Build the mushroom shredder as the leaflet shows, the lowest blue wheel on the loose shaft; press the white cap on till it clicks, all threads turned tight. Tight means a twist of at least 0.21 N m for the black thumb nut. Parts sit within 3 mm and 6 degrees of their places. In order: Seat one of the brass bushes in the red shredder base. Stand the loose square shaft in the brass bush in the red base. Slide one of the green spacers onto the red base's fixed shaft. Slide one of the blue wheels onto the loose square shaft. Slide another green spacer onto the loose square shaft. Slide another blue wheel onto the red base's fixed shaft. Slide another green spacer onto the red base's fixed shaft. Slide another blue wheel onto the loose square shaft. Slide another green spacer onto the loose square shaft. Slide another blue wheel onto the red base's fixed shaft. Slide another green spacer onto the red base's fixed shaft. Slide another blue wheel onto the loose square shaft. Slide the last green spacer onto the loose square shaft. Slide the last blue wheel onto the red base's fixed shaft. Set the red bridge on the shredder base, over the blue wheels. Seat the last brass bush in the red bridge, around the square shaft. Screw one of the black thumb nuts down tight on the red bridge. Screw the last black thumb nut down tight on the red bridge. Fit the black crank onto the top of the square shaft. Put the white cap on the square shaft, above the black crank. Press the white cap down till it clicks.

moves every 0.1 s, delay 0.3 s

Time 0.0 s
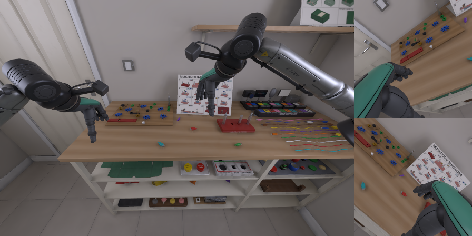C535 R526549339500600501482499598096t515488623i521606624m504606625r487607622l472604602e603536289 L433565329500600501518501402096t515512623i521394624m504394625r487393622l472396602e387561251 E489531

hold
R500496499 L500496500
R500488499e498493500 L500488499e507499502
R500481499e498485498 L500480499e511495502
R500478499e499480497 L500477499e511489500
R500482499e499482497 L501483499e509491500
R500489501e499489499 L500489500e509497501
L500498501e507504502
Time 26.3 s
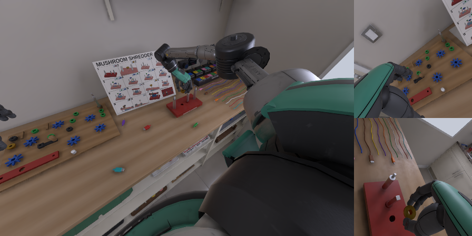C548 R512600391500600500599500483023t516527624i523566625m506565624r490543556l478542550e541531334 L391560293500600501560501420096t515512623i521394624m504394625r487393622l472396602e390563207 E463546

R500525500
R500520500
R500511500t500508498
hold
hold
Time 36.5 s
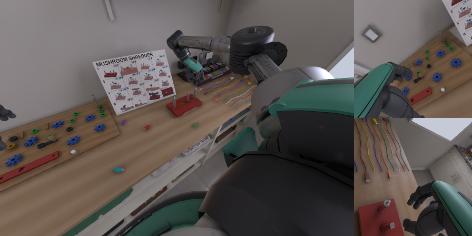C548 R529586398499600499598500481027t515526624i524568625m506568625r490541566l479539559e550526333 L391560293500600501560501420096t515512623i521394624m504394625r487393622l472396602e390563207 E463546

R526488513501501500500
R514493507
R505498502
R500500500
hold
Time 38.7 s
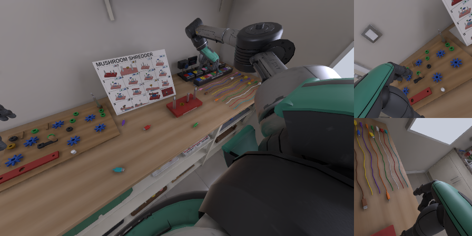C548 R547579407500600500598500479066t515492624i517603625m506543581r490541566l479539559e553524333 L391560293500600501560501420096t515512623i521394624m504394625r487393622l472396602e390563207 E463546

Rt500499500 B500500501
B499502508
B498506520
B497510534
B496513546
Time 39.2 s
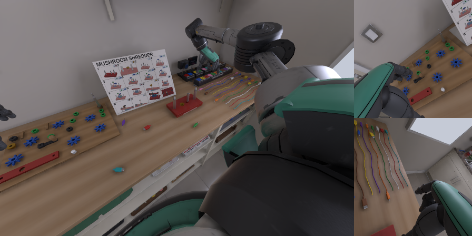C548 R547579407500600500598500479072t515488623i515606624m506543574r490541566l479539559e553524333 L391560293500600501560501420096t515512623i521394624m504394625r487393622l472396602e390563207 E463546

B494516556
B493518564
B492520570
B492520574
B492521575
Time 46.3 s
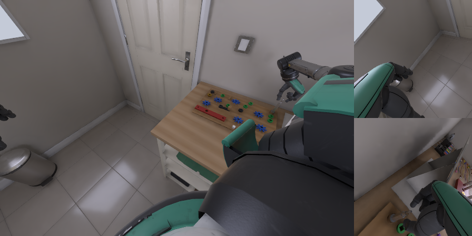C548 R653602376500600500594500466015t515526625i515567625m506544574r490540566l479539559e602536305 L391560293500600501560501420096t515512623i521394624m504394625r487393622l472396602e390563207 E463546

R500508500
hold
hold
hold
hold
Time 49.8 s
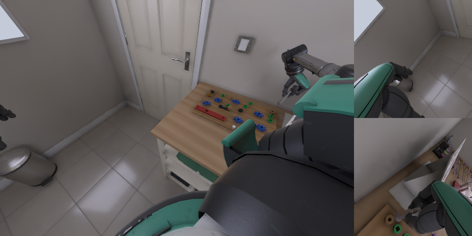C548 R653592376500600500594500466001t515535624i517557626m506545563r490541557l479540552e603536304 L391560293500600501560501420096t515512623i521394624m504394625r487393622l472396602e390563207 E463546

hold
hold
hold
R499499499
R494500499500500501500
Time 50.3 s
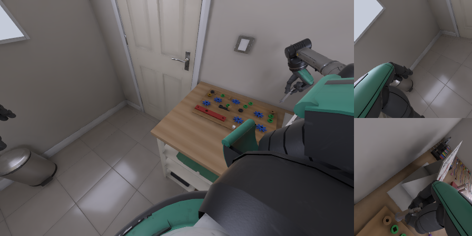C548 R653588376500600500594500466001t515535624i517557626m506545563r490543555l478541551e603536303 L391560293500600501560501420096t515512623i521394624m504394625r487393622l472396602e390563207 E463546

R488500498500499502500e505497493
R481498495500497502500e508495488 Le500498499
R476494492499496502500e511495484
R473489489499496502500e511494482 Le499500500
R471483488500496501500e510491481
R472480487500496500500e509489481
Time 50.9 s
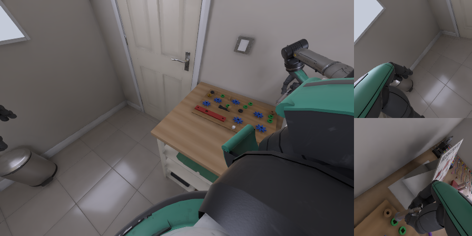C548 R646588375498600500595502469001t515535624i517557626m506545563r490543555l478541551e605535300 L391561293500600501560500420096t515512623i521394624m504394625r487393622l472396602e390563206 E463546

R475479488500496499500t503514496e507487484
R480482489500497498500e505489488
R487487492500498499500e503493493
R494494497
R499499499499499500500
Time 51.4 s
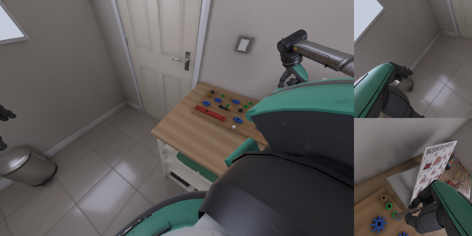C548 R632578369499600500597501476001t516536624i517557626m506545563r490543555l478541551e611530290 L391560293500600501560500420096t515512623i521394624m504394625r487393622l472396602e389563206 E463546

hold
hold
hold
B499500497
B495501487
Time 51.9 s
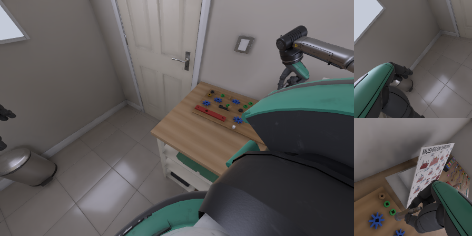C548 R630576367500600500597500478001t516536625i517558626m506545563r490543555l478541551e611528288 L391560293500600501560501420096t515512623i521394624m504394625r487393622l472396602e389563206 E463546

B491502475
B487504463
B483505452
B479506442
B476507434
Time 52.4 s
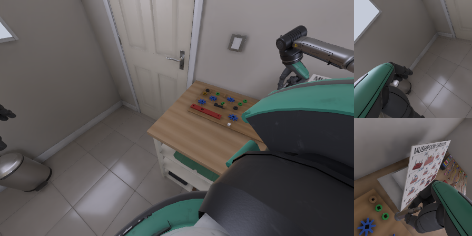C548 R630576367500600499597500477001t516536625i517558626m506545563r490543555l478541551e611528290 L391560293500600500560500420096t515512623i521394624m504394625r487393622l472396602e390563205 E463546

B475508429
B474508425
B473508424
B473508424
B475508427
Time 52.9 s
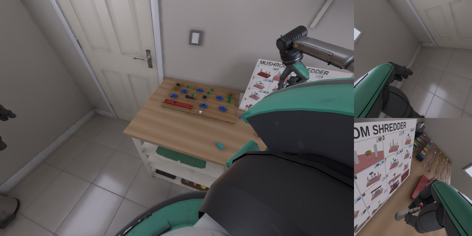C548 R630576367500600500597500477001t516536625i517558626m506545563r490543555l478541551e609528292 L391560293500600501560500420096t515512623i521394624m504394625r487393622l472396602e389563204 E463546

B477508432
B479507440
B482505449
B485504459
B489503470
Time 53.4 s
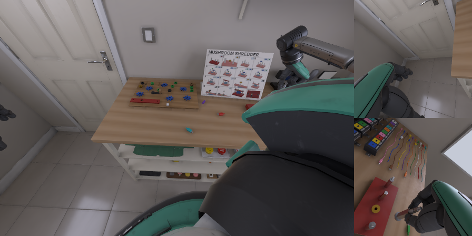C548 R630576367500600500597500477001t516536625i517558626m506545563r490543555l478541551e609528292 L391560293500600501560501420096t515512623i521394624m504394625r487393622l472396602e389563205 E463546

B494501483
hold
hold
hold
hold
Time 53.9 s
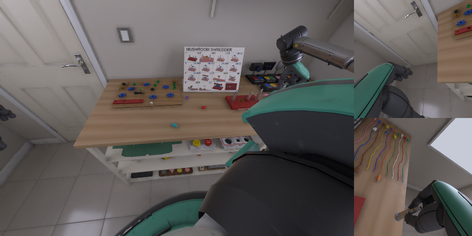C548 R630576367500600500597500477001t516536625i517558626m506545563r490543555l478541551e611528289 L391560293500600501560501420096t515512623i521394624m504394625r487393622l472396602e389563207 E463546

hold
hold
R499498504500499500500
R495496516501496500500
R489492531501492500500
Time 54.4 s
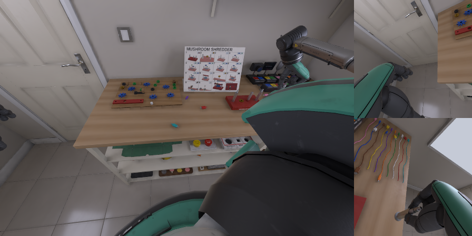C548 R630576367500600500597500477001t516536625i517558626m506545563r490543555l478541551e611528288 L391560293500600501560501420096t515512623i521394624m504394625r487393622l472396602e389563206 E463546

R483489544501488499500
R477488551501486499500
R473490550501485500500
R472493544500486500500
R476495534500489500500
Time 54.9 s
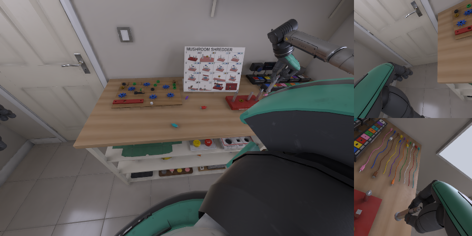C548 R625572382500600501600500491001t516536625i517558626m506545563r490543555l478541551e607529297 L391560293500600501560501420096t515512623i521394624m504394625r487393622l472396602e389563206 E463546

R483497521500492500500
R492499508
hold
R501499500
hold
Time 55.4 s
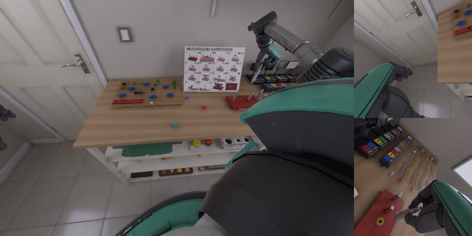C548 R613570401500600499599500511001t516536625i517558626m506545563r490543555l478541551e595532313 L391560293500600501560500420096t515512623i521394624m504394625r487393622l472396602e390563206 E463546

hold
R499508500
R499520500
R500526499
R500524500
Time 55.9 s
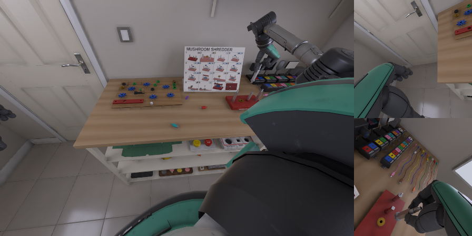C548 R613570401500600500599500511001t516536625i517558626m506545563r490543555l478541551e595532313 L391560293500600501560501420096t515512623i521394624m504394625r487393622l472396602e390563206 E463546

R500516500
hold
hold
hold
hold
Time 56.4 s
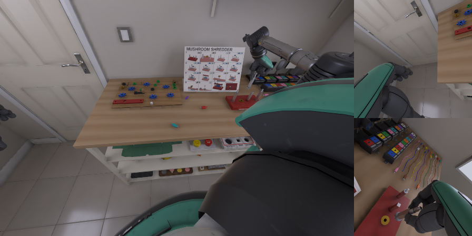C548 R613582401500600500599500512001t516536625i517558626m506545563r490543555l478541551e595533313 L391560293500600501560501420096t515512623i521394624m504394625r487393622l472396602e389563206 E463546

R500500500500499499500
R501501500500498499500
R501501500500497500500
R501501501501497500500
R500505501501498499500
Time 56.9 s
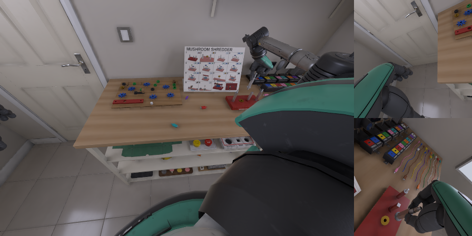C548 R613582401501600500599499513001t516536625i517558626m506545563r490543555l478541551e595533313 L391560293500600501560501420096t515512623i521394624m504394625r487393622l472396602e389563206 E463546

R500511500500498499500
R500519500
R500525500
R500528500
R500527500
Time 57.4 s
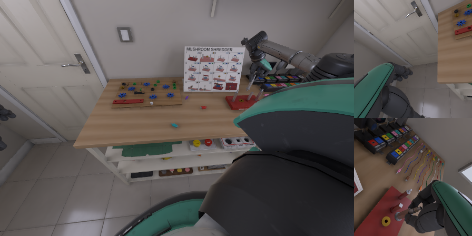C548 R613586401501600500599499517001t516536625i517558626m506545563r490543555l478541551e596533312 L391560293500600501560501420096t515512623i521394624m504394625r487393622l472396602e390563206 E463546

R500523500
R500517500
R500509499
hold
R500499500
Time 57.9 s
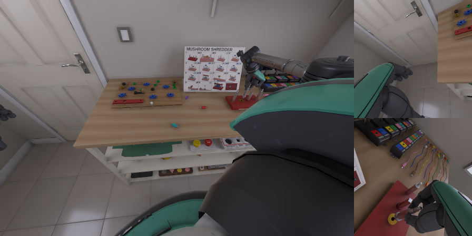C548 R613600401501600500599499517001t516536625i517558626m506545563r490543555l478541551e595536313 L391560293500600501560501420096t515512623i521394624m504394625r487393622l472396602e389563206 E463546

R500499500
Rt500513495
R500501499501500500500
R500503499501499500500
R500504499
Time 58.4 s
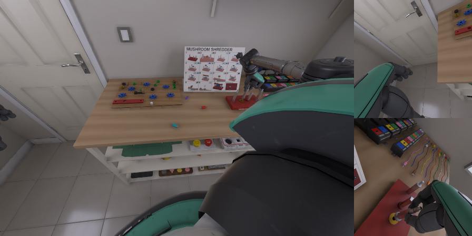C548 R613601401501600500598499517001t516536625i517558626m506545563r490543555l478541551e595536313 L391560293500600501560501420096t515512623i521394624m504394625r487393622l472396602e389563206 E463546

R500504500
R500504500
R499504500
R500503499
R500503499
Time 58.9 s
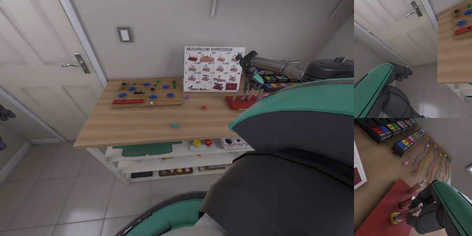C548 R613603401501600501598499518000t515536624i517558626m506545563r490543555l478541551e595536313 L391560293500600501560501420096t515512623i521394624m504394625r487393622l472396602e389563206 E463546

R500502500
R500503500
R500504500
R500504500
R500504500
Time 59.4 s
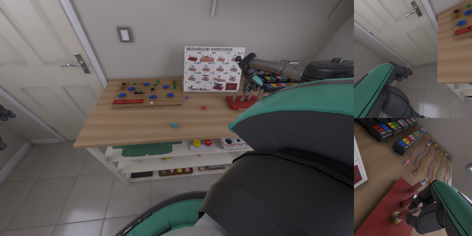C548 R613605401501600501598499518000t515536624i517558626m506545563r490543555l478541551e595537313 L391560293500600501560501420096t515512623i521394624m504394625r487393622l472396602e389563206 E463546

R500504499
hold
R500499500
hold
hold
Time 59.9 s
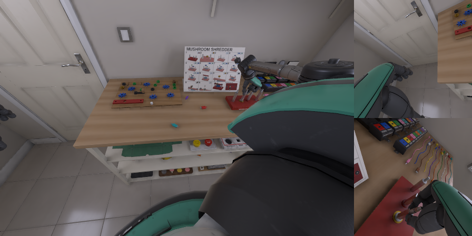C548 R613608401501600501598499518000t515536624i517557626m506545563r490543555l478541551e594537314 L391560293500600501560501420096t515512623i521394624m504394625r487393622l472396602e390563206 E463546

hold
hold
Rt501508498i501491497
R500498500t500502499i500498499
R500497500t500499500i500501500
R500494500t500499500i500501500
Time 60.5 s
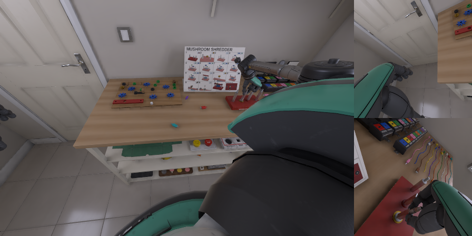C548 R613607401501600501598499518001t515536624i517558626m506545563r490543555l478541551e594537314 L391560293500600501560501420096t515512623i521394624m504394625r487393622l472396602e390563206 E463546

R500486499t500498500i500502500
R500477499t500498500i500502500
R496465501499499501500t500494500i499507500m500500502r500499502l500499502
R489458503499497501500t501493500i499508500m500497504r500496504l501497503
R477461505499494501500m500499505r500499505l501498505
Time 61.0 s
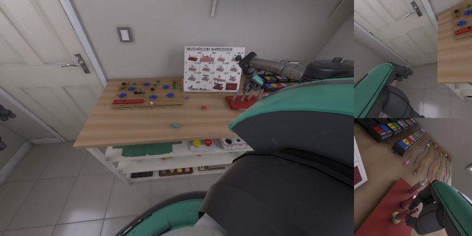C548 R613603401501600501598499518004t514533624i516560626m506545563r490543555l478541551e595536313 L391560293500600501560500420096t515512623i521394624m504394625r487393622l472396602e390563206 E463546

R464470508499492500500m500498505r500499503
R456476510500490500500m500500506r500501504
R456480510500490500500m500500505r500500504l500500502
R462483508500491500500m500501504
R471487506500493500500r500500502l500500502
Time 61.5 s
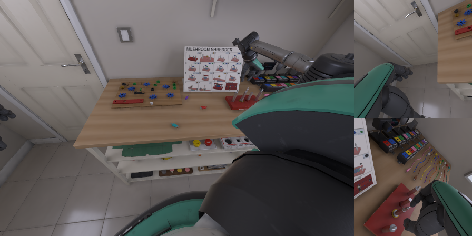C548 R601584404500600500596500527014t515526624i515568626m506543569r490541561l479539556e595534313 L391560293500600501560501420096t515512623i521394624m504394625r487393622l472396602e389563206 E463546

R484493503r500500502
Rm500500501r500499501l501500502
Rr500499501
R501500500
hold
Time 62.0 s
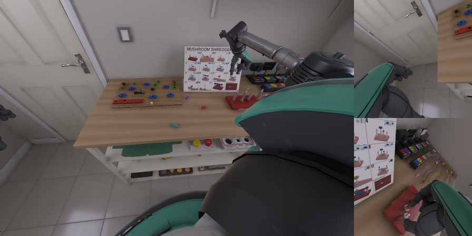C548 R586578408500600500592499539015t515526624i515568626m507543573r490541565l478539559e591535317 L391560293500600501560501420096t515512623i521394624m504394625r487393622l472396602e390563206 E463546

hold
Rt500499500i500501500m500500501
Rt500491502i501511502m499501512
Rt500478502i503524501m498512532
Rt500468500i507531499m497537546
Rt500471497i506525497m500558536
Ri505513497m502546516
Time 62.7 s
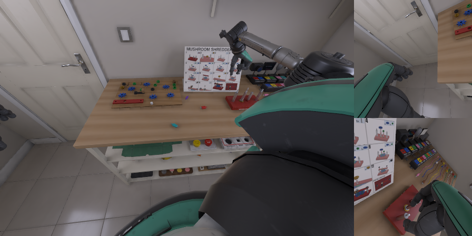C548 R586578408500600500592500539019t515524625i516572627m506543578r490540566l479539560e591535317 L391560293500600501560501420096t515512623i521394624m504394625r487393622l472396602e390563206 E463546

Rm502528502
hold
hold
B502500503
B506499514
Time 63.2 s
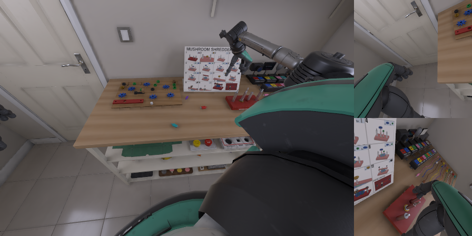C548 R586578408500600500592500539096t515488623i523605624m506601625r490540566l479539560e591535317 L391560293500600501560501420096t515512623i521394624m504394625r487393622l472396602e390563206 E463546

B513498528
B519497542
B525497554
B529497564
B532497570
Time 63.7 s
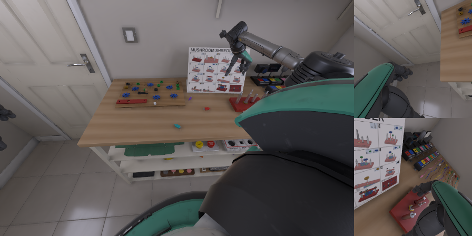C548 R586577408500600501592500539096t515488623i524605624m506606625r490540566l479539560e590535318 L391560293500600501560501420096t515512623i521394624m504394625r487393622l472396602e389563207 E463546

B533496572
B533496571
B531497568
B528497561
B523497551
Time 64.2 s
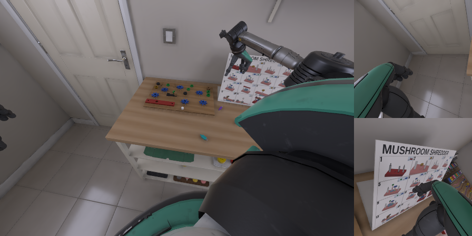C548 R586578408500600500592500539096t515488623i524605624m506606625r490540566l479539560e590535317 L391560293500600501560501420096t515512623i521394624m504394625r487393622l472396602e390563206 E463546

B518498539
B511499525
B505499510
hold
hold
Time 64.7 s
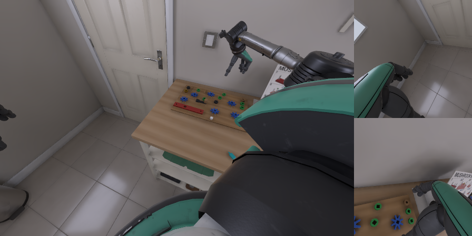C548 R586578407501600500592500539096t515487623i524605624m506606625r490540566l479539560e591535316 L391560293500600500560500420096t515512623i521394624m504394625r487393622l472396602e390563205 E463546

hold
hold
hold
R499511500t500506501i500497501m500498500
R500524500t500511501i500490501m500493500
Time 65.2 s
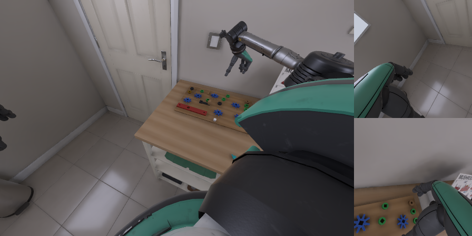C548 R586578408500600500592500538096t515487623i524605624m506606625r490540566l479539560e590535317 L391560293500600501560501420096t515512623i521394624m504394625r487393622l472396602e389563207 E463546

R501536500t500515501i500485501m500487500
R500543501t500513500i500488500m500487500
R499546501t500513500i500489500m500488500
R499547501t500513500i500489500m500488500
R499546501t500512500i500489500m500488500
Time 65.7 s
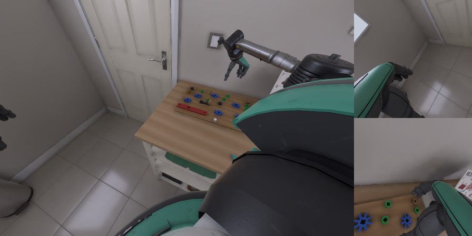C548 R586587408500600500592500539083t515498624i524595626m506598625r490540566l479539560e590536317 L391560293500600501560501420096t515512623i521394624m504394625r487393622l472396602e389563206 E463546

R500542500t500505500i500495500m501489500
R500533500t500503500i500495500m501495500
R500524500t500499500i500499500m501500500
R500512500t500504500i500496500m500499500r500500499l500500499
R500503499t500501500i500498500r499500500l500501500
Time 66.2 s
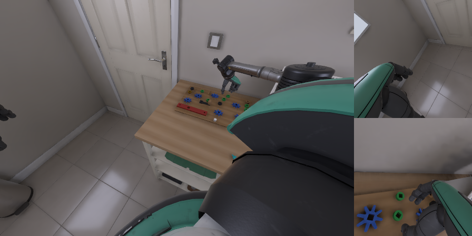C548 R586612408500600500592500539047t515516624i524579626m506579625r490540566l479539560e587542319 L391560293500600501560501420096t515512623i521394624m504394625r487393622l472396602e390563206 E463546

Rt500502500i500498500r499500500l500501500
R500499500m500499500r500500501l500500501
hold
R500500500
R501502500
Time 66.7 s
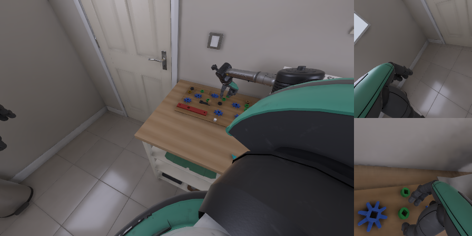C548 R586619408500600500592500539042t515518624i523575626m507576625r489540566l479540560e585545320 L391560293500600501560501420096t515512623i521394624m504394625r487393622l472396602e390563206 E463546

R501504501l500500499
R501505501
R502505501
R501505500
R500505500
R500505500
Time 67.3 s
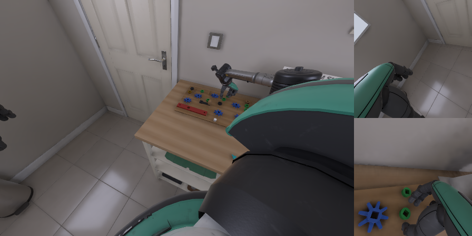C548 R586620408500600500592500539041t515519624i523575626m507575625r490540566l478539560e585545320 L391560293500600501560501420096t515512623i521394624m504394625r487393622l472396602e390563206 E463546

R500505500
R501505500
R501506500
R500506500
R500505500
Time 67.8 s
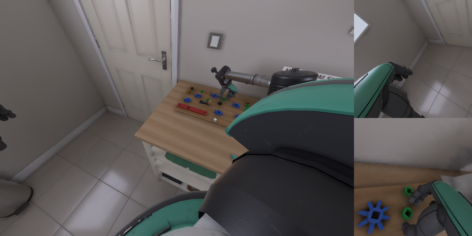C548 R586623409500600500592500539041t515519624i523575626m507575625r490540566l478539559e583547321 L391560293500600501560501420096t515512623i521394624m504394625r487393622l472396602e390563206 E463546

R500500500i500501500
hold
R500500500
hold
hold
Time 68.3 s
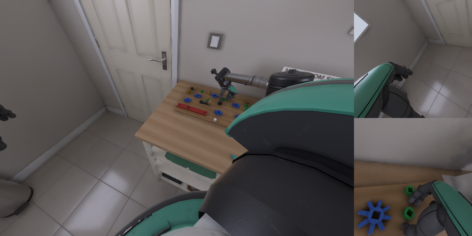C548 R587625409500600500592500539041t515519624i524575626m507575625r490540566l478539559e583547321 L391560293500600501560501420096t515512623i521394624m504394625r487393622l472396602e390563207 E463546

hold
Rt500504500i500496500m500496500
Rt500509500i500490500m500491500
Rt500512500i500488500m500488500
Rt500511500i500488500m500488500
Rt500502499i500498499m500499499r500500499
